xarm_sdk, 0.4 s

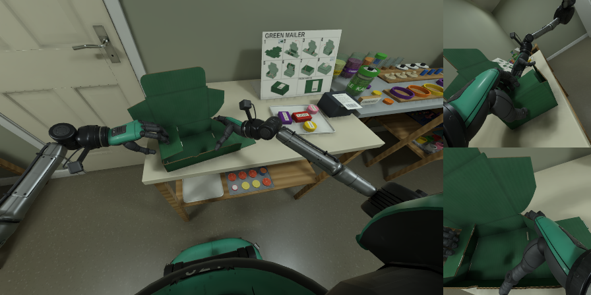R 515 -64 54, -2 83 -56, 98 -9 -16, 96, tips 16 -37 105, 21 130 107, 3 129 109, -12 131 104, -31 125 83. L 477 125 77, 7 -58 -81, -11 80 -59, 53, tips 15 -14 124, 21 -82 126, 4 -81 125, -12 -80 122, -27 -82 109. Base. Head -11 45. Camera 137 -16 477, 59 -14 -79, -19 -98 3
right.set_servo_cartesian([515.4, -63.6, 54.4, -164.0, -54.1, 71.8])
right.set_gripper_position(850)
right.move_thumb(15.5, -36.9, 105.5)
right.move_index(21.2, 129.8, 107.3)
right.move_middle(3.2, 129.3, 108.7)
right.move_ring(-12.3, 130.6, 104.3)
right.move_little(-30.8, 125.4, 82.9)
left.set_servo_cartesian([476.6, 124.7, 76.8, -144.2, -0.5, -172.3])
left.set_gripper_position(466)
left.move_thumb(14.6, -13.8, 124.5)
left.move_index(21.3, -82.0, 125.5)
left.move_middle(3.5, -80.8, 125.0)
left.move_ring(-12.3, -80.2, 122.0)
left.move_little(-27.3, -81.5, 109.4)
base.move(0.0, 0.0, 0.0)
head.move(-11.1, 44.9)

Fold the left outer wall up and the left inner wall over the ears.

right.set_servo_cartesian([513.6, -61.4, 48.2, -165.6, -54.3, 73.2])
right.move_thumb(6.5, -27.6, 111.1)
right.move_index(20.4, 121.0, 112.7)
right.move_middle(4.2, 129.3, 108.7)
right.move_ring(-12.3, 130.4, 104.4)
right.move_little(-30.7, 125.6, 83.0)
left.set_servo_cartesian([476.5, 117.1, 51.4, -161.2, -0.4, -172.3])
left.set_gripper_position(377)
left.move_thumb(15.7, -21.2, 123.5)
left.move_index(21.2, -76.7, 125.4)
left.move_middle(3.6, -78.6, 124.9)
left.move_ring(-12.3, -75.0, 122.0)
left.move_little(-27.3, -77.4, 109.4)
base.move(0.1, -0.1, 0.0)
